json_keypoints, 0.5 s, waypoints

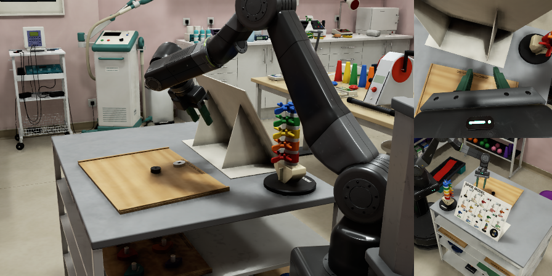R 581 296 175, 35 -43 -83, -77 -63 1, 47. Base. Camera -787 415 528, 95 -9 -29, -10 -100 0
{"arm": {"points": [539.0, 348.1, 274.6, 607.0, 317.2, 174.8, 555.2, 274.7, 175.2]}, "base": [0.0, 0.0, 0.000]}

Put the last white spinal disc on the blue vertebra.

{"arm": {"points": [598.1, 409.1, 169.2, 667.5, 385.7, 68.4, 619.7, 338.8, 68.6]}}
